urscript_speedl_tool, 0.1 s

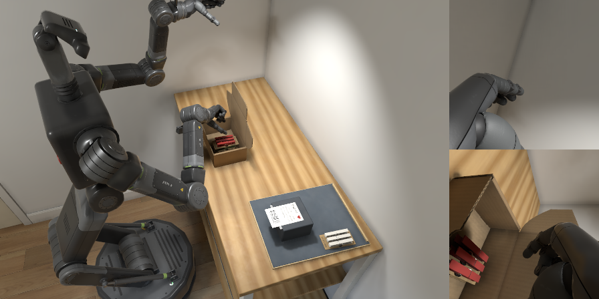R -17 910 1022, 67 74 5, -8 0 100, 40, tips 15 9 125, 15 84 126, 6 44 74, -10 40 66, -22 39 59. L -27 498 1200, 90 43 -1, -16 34 -93, 96, tips 15 12 123, 21 -106 124, 4 -106 125, -13 -107 122, -28 -104 102. Base. Camera 1048, -1 72 70, 100 1 0

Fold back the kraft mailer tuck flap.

speedl(in_tool([-0.009, -0.020, 0.010, -0.02, 0.03, 0.02]), a=5) # right
rq_move(150) # right
set_thumb([0.000, 0.000, 0.000]) # right
set_index([0.000, 0.000, 0.000]) # right
set_middle([0.000, 0.000, 0.000]) # right
set_ring([0.000, 0.000, 0.000]) # right
set_little([0.000, 0.000, 0.000]) # right
speedl(in_tool([0.020, 0.021, 0.018, 0.00, 0.00, 0.00]), a=5) # left
rq_move(0) # left
set_thumb([0.000, 0.000, 0.000]) # left
set_index([0.000, 0.000, 0.000]) # left
set_middle([0.000, 0.000, 0.000]) # left
set_ring([0.000, 0.000, 0.000]) # left
set_little([0.000, 0.000, 0.000]) # left
set_base([0.001, -0.007, 0.02])
